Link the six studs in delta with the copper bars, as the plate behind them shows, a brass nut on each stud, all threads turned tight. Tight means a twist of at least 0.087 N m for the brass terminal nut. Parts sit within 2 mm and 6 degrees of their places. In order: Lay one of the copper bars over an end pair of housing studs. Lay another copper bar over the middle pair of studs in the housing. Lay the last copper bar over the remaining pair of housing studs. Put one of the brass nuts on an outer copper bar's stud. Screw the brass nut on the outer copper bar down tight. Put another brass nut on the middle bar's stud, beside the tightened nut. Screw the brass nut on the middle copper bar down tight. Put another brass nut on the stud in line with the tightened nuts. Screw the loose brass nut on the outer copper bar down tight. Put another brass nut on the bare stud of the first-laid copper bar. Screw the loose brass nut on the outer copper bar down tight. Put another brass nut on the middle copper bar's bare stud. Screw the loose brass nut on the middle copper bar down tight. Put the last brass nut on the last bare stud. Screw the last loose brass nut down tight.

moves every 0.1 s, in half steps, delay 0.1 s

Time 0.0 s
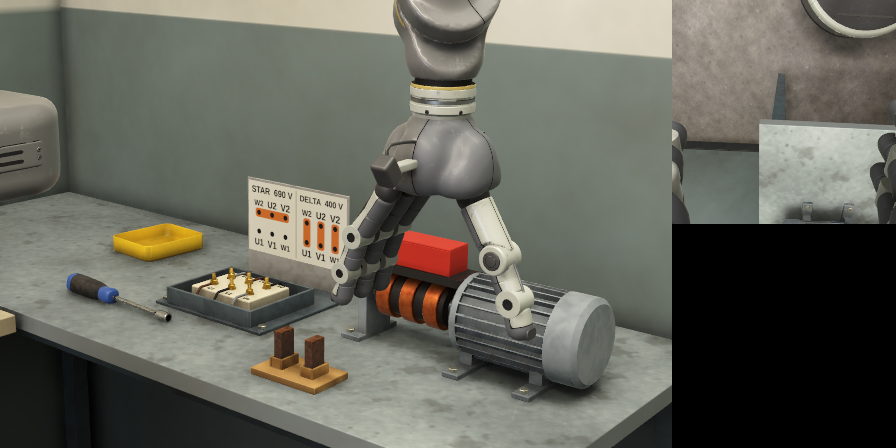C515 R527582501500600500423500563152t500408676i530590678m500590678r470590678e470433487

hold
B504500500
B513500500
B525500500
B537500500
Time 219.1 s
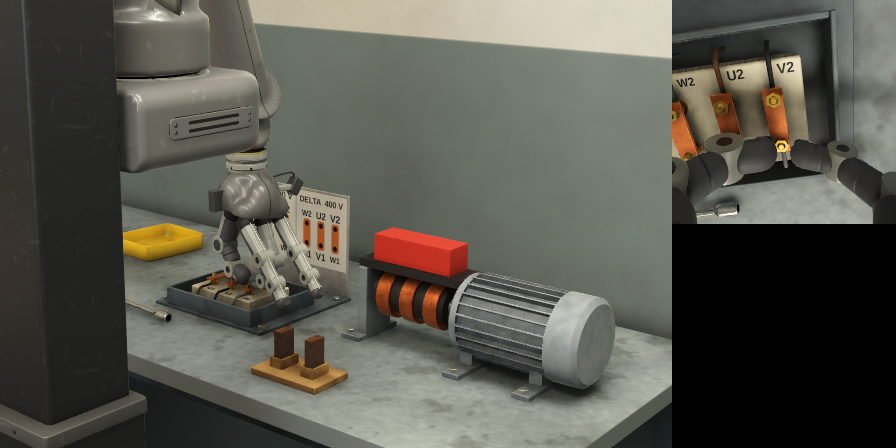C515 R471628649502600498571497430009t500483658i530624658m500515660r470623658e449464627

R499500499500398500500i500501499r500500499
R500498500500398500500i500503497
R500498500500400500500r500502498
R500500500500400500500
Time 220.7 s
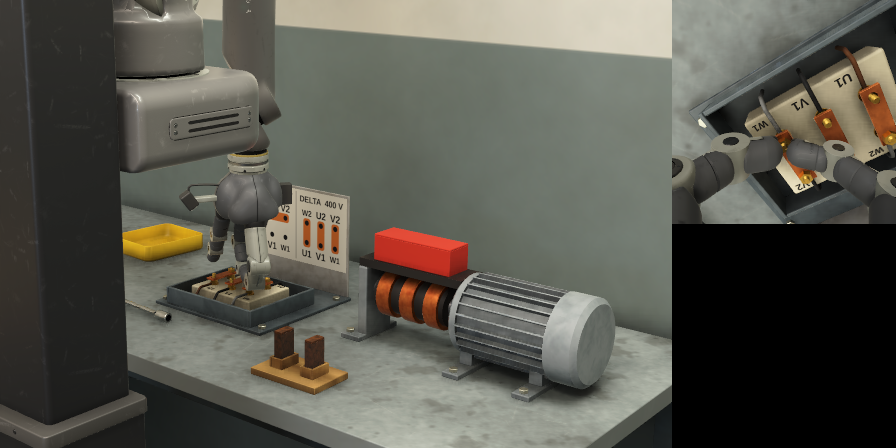C515 R470628649500600503473497596002t500487659i530621660m500512661r470622659e472462624

R500500500500586500500t500514489i500494504m500475482r500494505
R500498500500596500500i500493505m500476483r500492506
R500498500500598500500t500515490i500495503m500475483r500492506
R500498500500596500500i500498501r500494504
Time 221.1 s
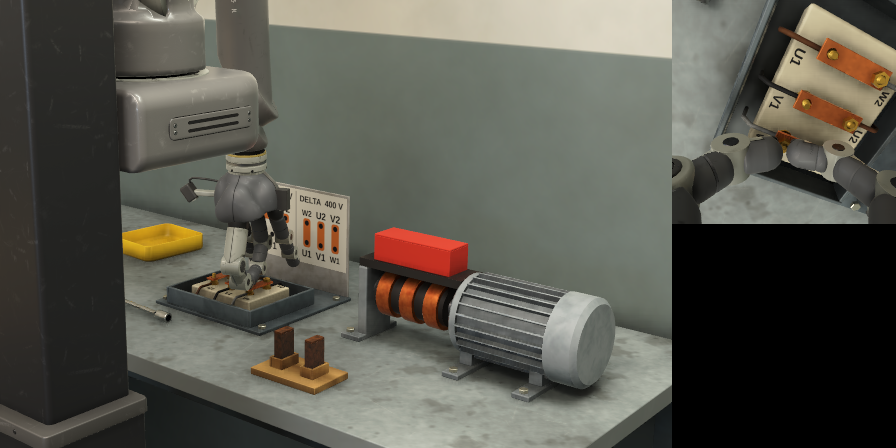C515 R470628649501600503538497592002t500487659i530609669m500512661r470613667e467462625

R501498499500594500500i500501499r500498501
R501498499500596500500
R501498499500596500500
R501498499500594500500
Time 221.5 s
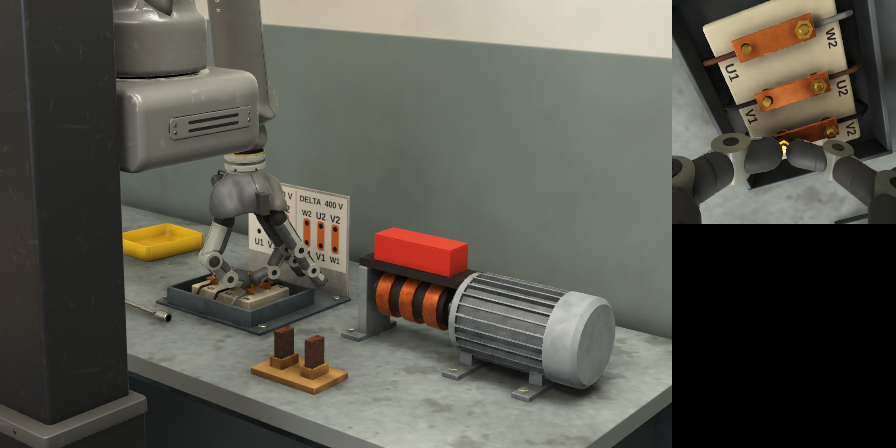C515 R470628649502600501591497541002t500487659i530603673m500512661r470604673e461463626

R501498499501594499500e477502501
R501498499501590499500
R501500499500586500500
R500500497500584500500i500504497m500475482r500505497
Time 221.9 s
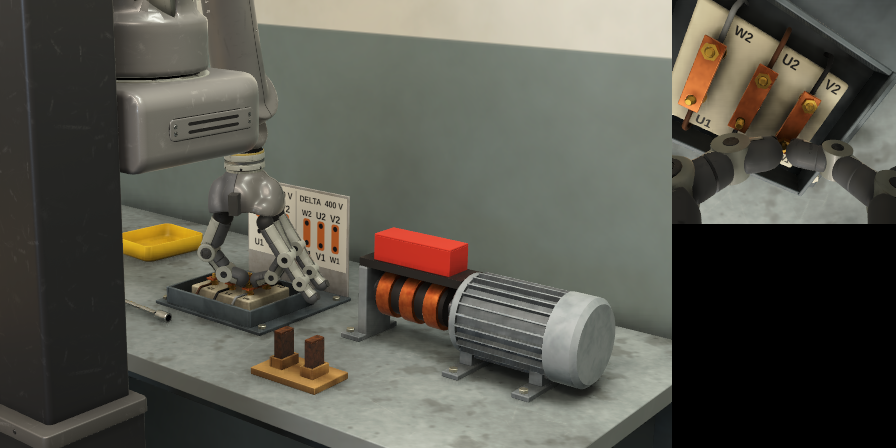C515 R470628649503600499593497463002t500486659i530603673m500512661r470603673e455463627

R500500497500584500500
R500500497500586500500
R500500497500580500500
R501500499500548500500
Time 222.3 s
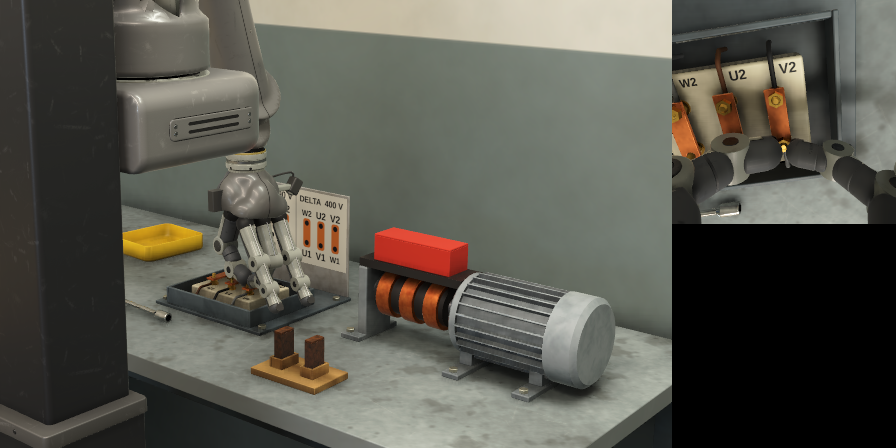C515 R470628649502600498557497418003t500486659i530601674m500512661r470608671e450464627

hold
hold
R501500499t500513491i500505497m500480487
R501498499499500499500t500504497i500502499m500493496
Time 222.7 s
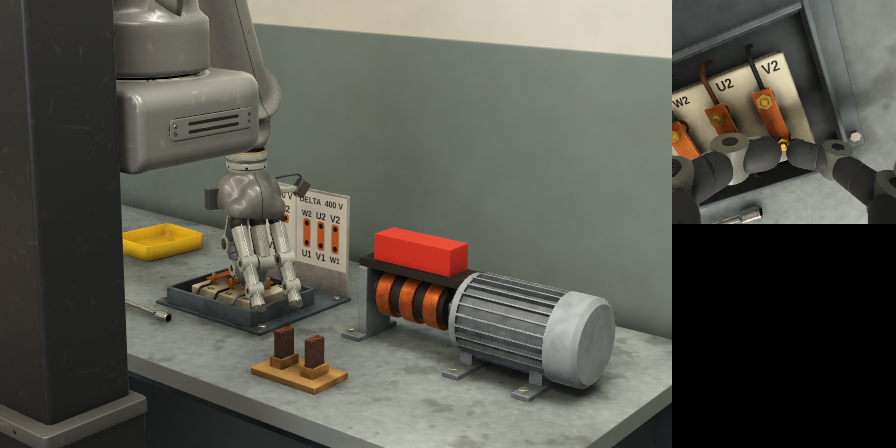C515 R470628649501600498546498411003t500486660i530601674m500512661r470608670e447465627

Rt500499500i500501500m500501500
R501498499500500500500t500498500i500499500m500502500
Rt500497500m500504500
Rt500495500i500498502m500505500
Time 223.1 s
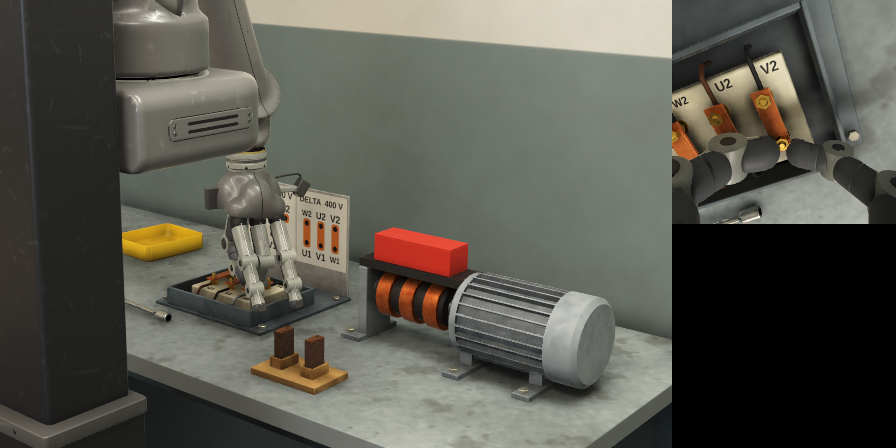C515 R470627649501600497546497411005t500484660i530601674m500513661r470608670e447465627

Rt500496499i500510494r500508494
R499500501t500498499i500516489m500502499r500511492
R500494503i500513491r500508494
R500470503t500500499i500511491
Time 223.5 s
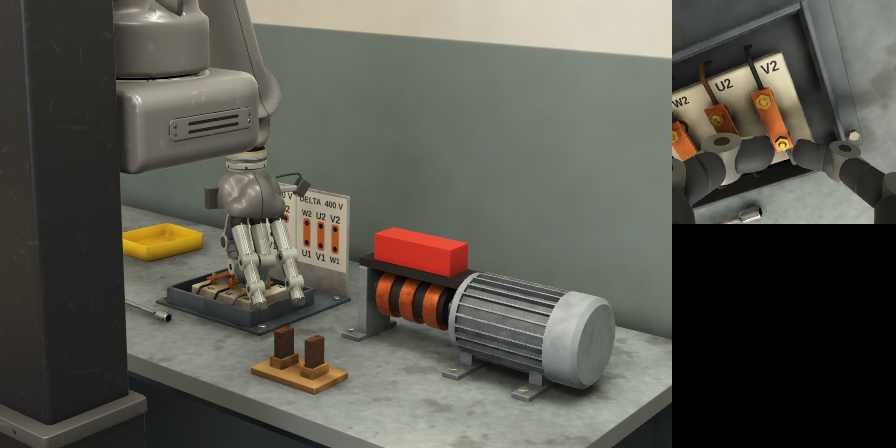C515 R470627649501600497546497411013t500480659i530612668m500517661r470614666e447465627

R503442506i500510492r500505496
R515420513500492500500i500508493
R530412524500480500500i500505496r500505496
R551418530499458501500i500503498r500505495
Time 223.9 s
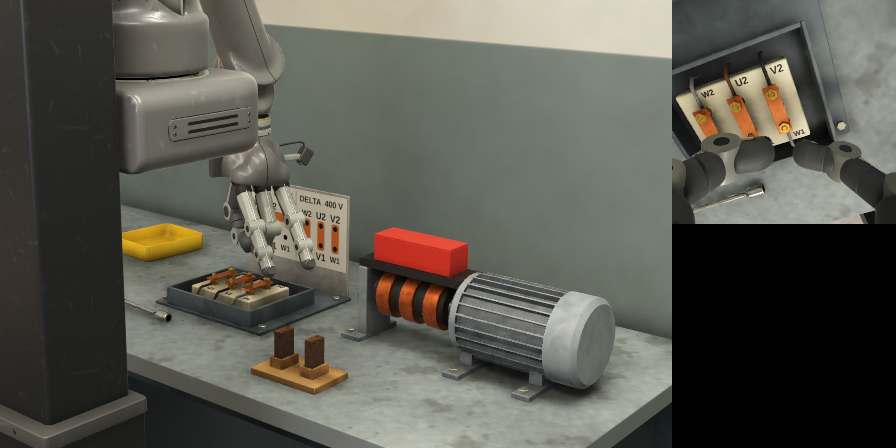C515 R474611652502600498552498415013t500481658i530623658m500517660r470620662e443453620

R570430530497434500500r500505495
R583450524497416500500
R586466518499404501500r500503497
R584478514499400501500
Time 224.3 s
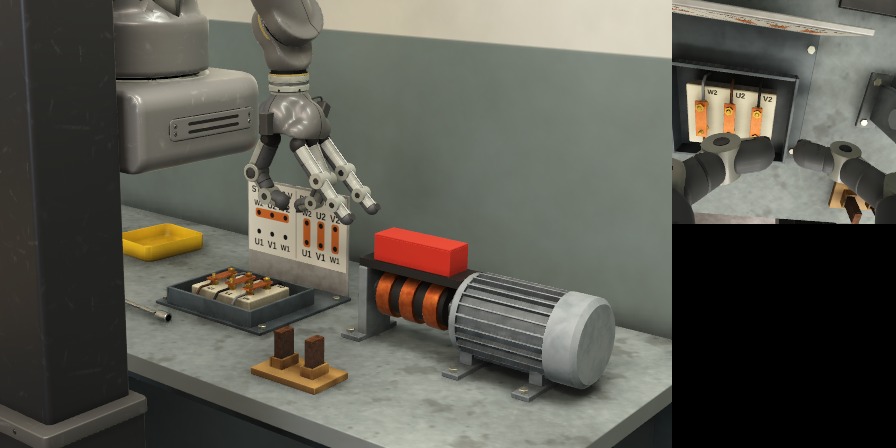C515 R491599657502600498592497461013t500481658i530623658m500517660r470619662e456447616

R580486510499400499500i500502498r500503497
R575492506499400499500r500503497
R572496503499400499500r500503497
R572500500499400499500
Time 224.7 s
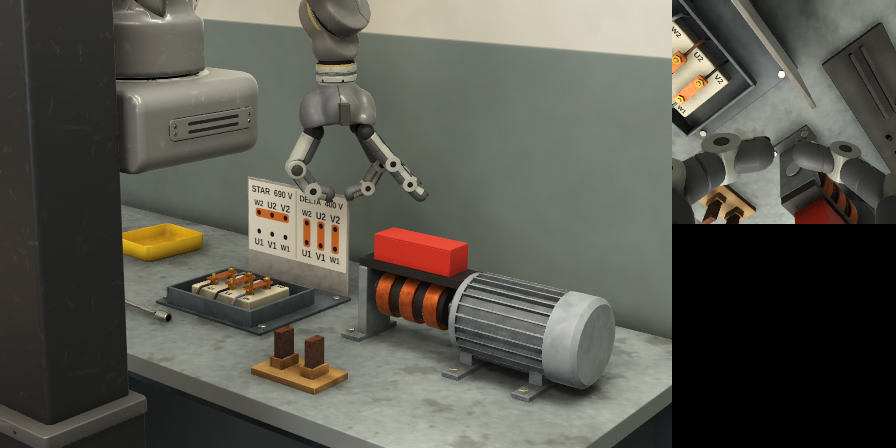C515 R506597658504600499596497528013t500481658i530623659m500517660r470617664e470446613

R571502499500400500500
R569504498500400500500
R572506498499400499500i500503497
R573512496500400497500r500506495
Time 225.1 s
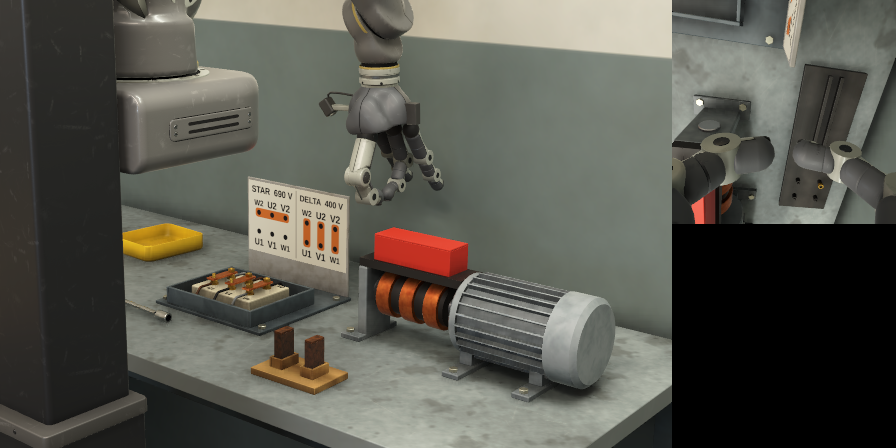C515 R522597658504600501548497588013t500481658i530623659m500517660r470616665e488448607

R575514495501402499500
R577516492501404499500
R579520490501408499500r500505496
R583526489501414499500r500505496
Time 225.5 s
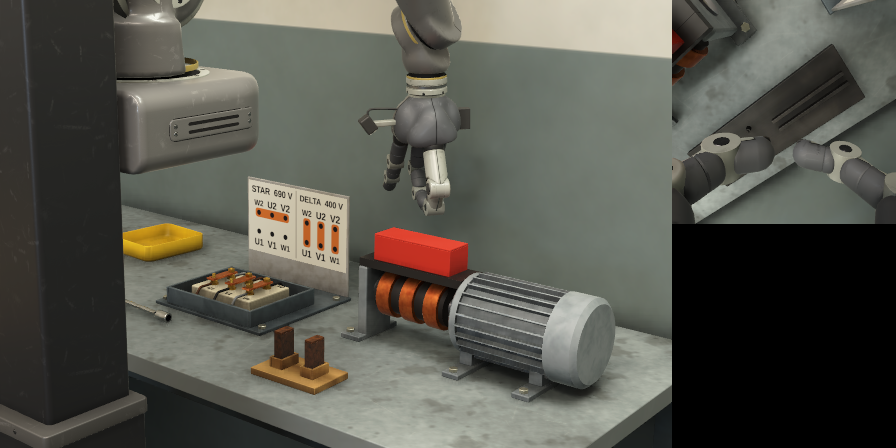C515 R541601656503600505465496594013t500481658i530622659m500517660r470619662e510456597

R590534487501418499500r500505496
R593544484500436500500r500504496
R592552481500458500500
R577560483501478499500r500503497
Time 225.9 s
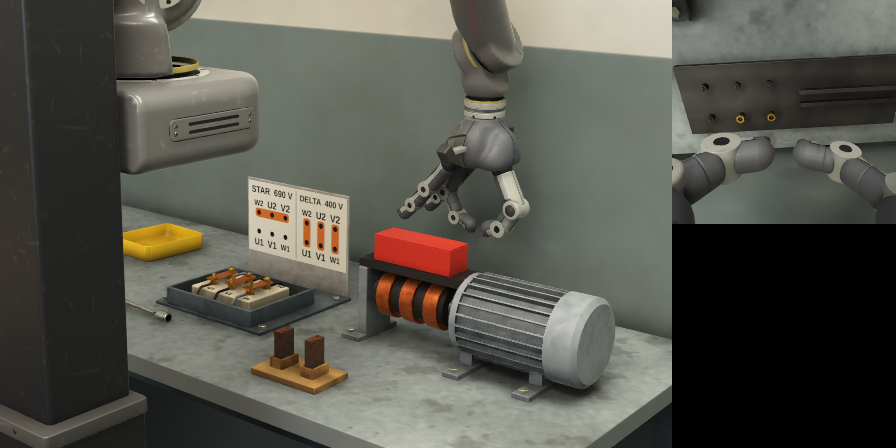C515 R559609653500600505427496568013t500481658i530622659m500517660r470622659e523467590

R562566485501492499500
R540562488r500505496
R519550493
R507530498r500502498
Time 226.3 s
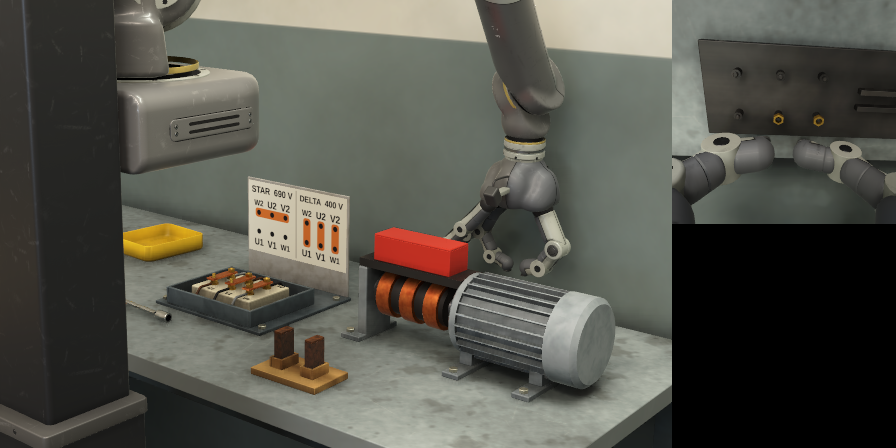C515 R571623649500600506422496563013t500481658i530622659m500517660r470624658e532483588

hold
R499500501
hold
hold
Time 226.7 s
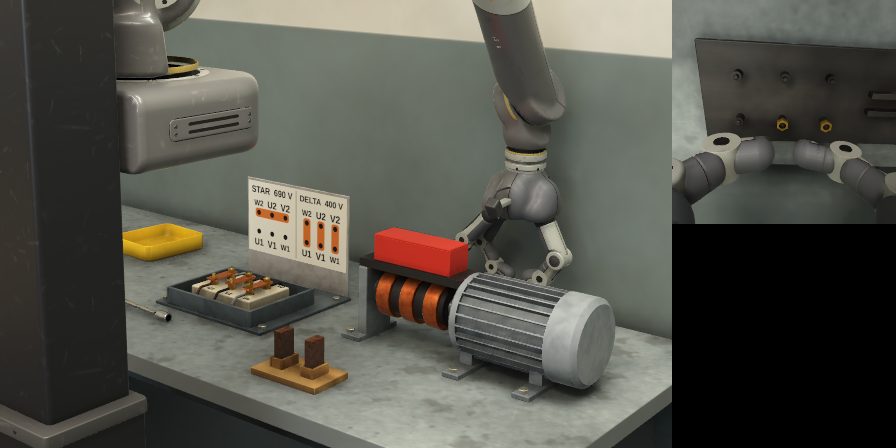C515 R571626649500600506423496563013t500481658i530622659m500517660r470625657e532486588

R500508500
R500522500500502500500
R500528500
R500526500
R499520499
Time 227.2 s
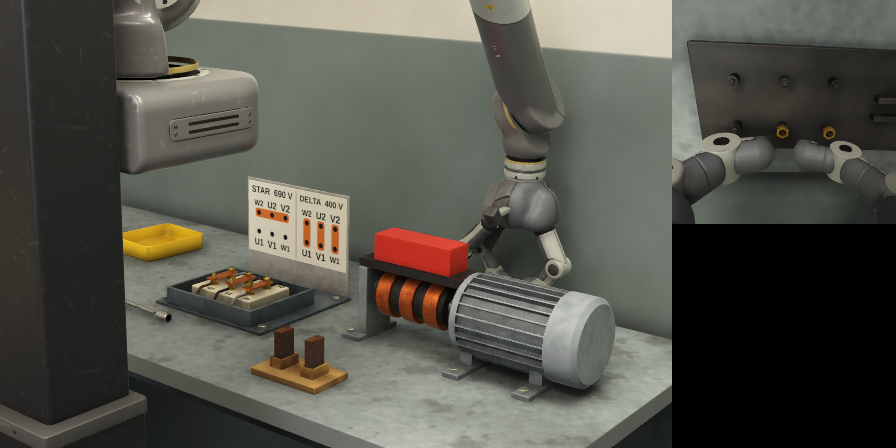C515 R571630650500600506423496564013t500481658i530622659m500517660r470625657e533489589

R499516499
R500512500
R500508500
R500504500
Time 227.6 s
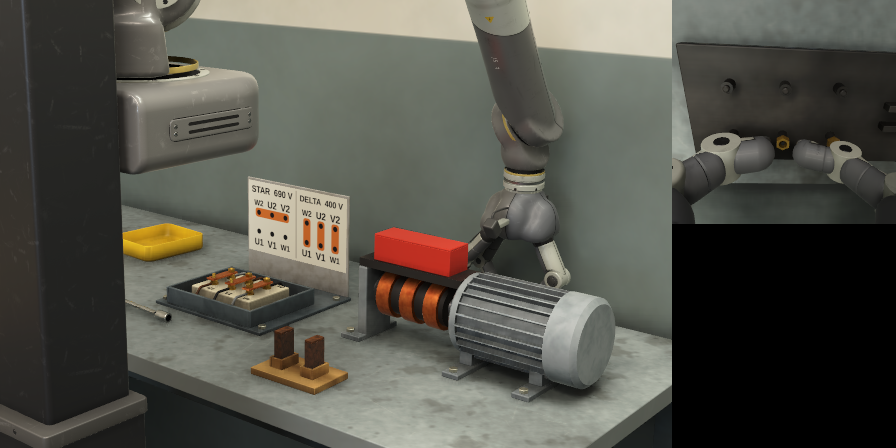C515 R571633649500600506423496564013t500481658i530622659m500517660r470625657e533492590

hold
hold
Rt500505500i500502498m500495500
hold
Rt500505500m500495500
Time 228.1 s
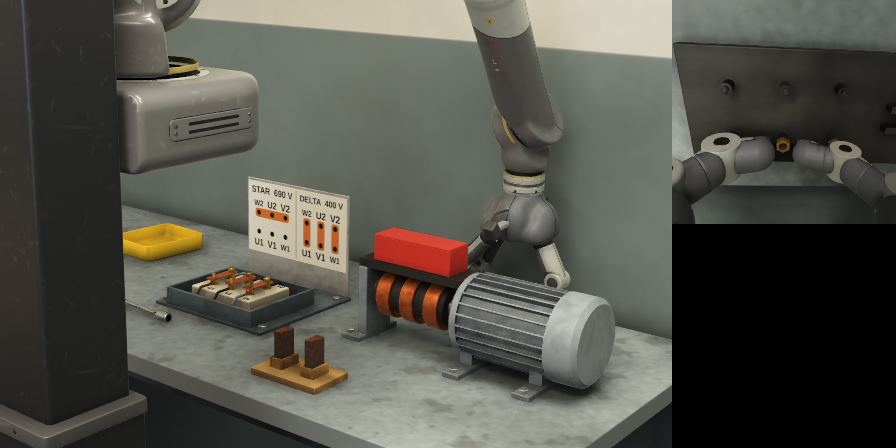C515 R571634650500600506423497564011t500481658i530622659m500516660r470625657e533493590

Rt500504500m500495500
Rt500504500m500495500
Rt500500499m500498499
Rt500501498i500501499m500495496r500496503
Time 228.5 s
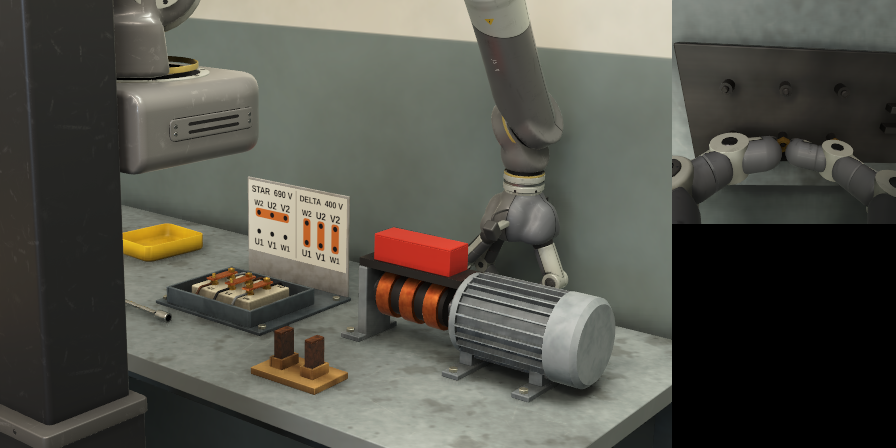C515 R571634649500600506423497564002t500486659i530621660m500511662r470625657e533492590

Rt500502497i500497503r500493506
R500498500t500504498i500494505m500494497r500493506
R500492500i500494505r500492506
R500488500i500494504r500492506
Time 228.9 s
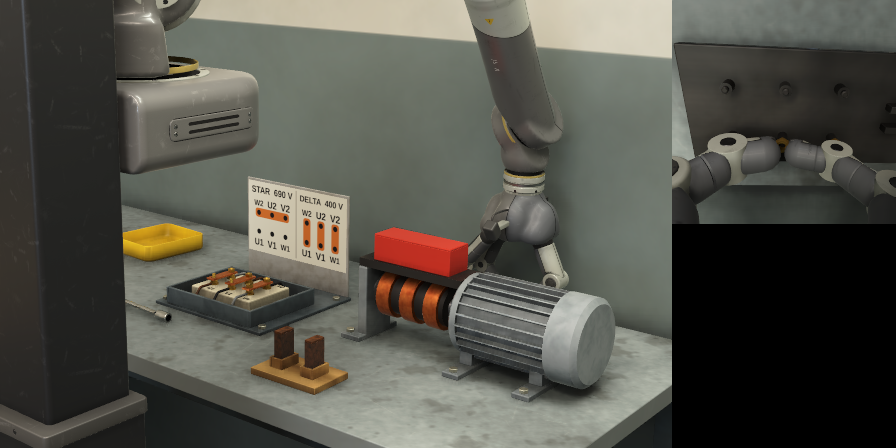C515 R571634649500600506423497564003t500485658i530617664m500511660r470618663e533492590

R500484500i500496503r500492506
R500482500i500497502r500492505
R500478500i500495503r500493504
R500480500i500497502r500495503
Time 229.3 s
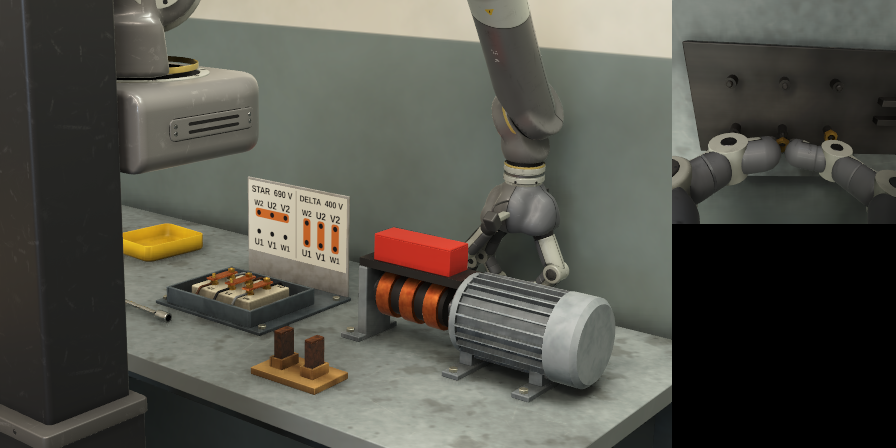C515 R571630650500600506423497564002t500485658i530611668m500511661r470608670e533490589

Ri500496502r500494503
R500498500i500496502
hold
Ri500496502r500498501
R499492499i500495502
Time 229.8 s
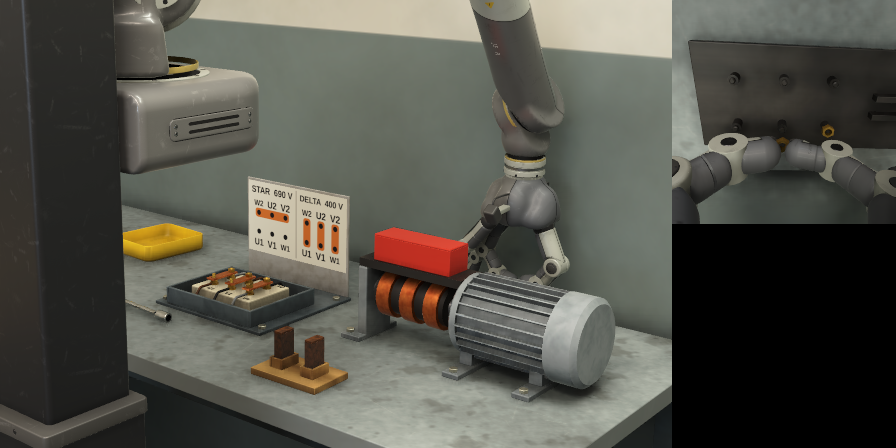C515 R571628649500600506423496564002t500485658i530605671m500511661r470601673e532488589

R494468497
R483444495500498500500
R463428488500488500500
R442424483500478500500
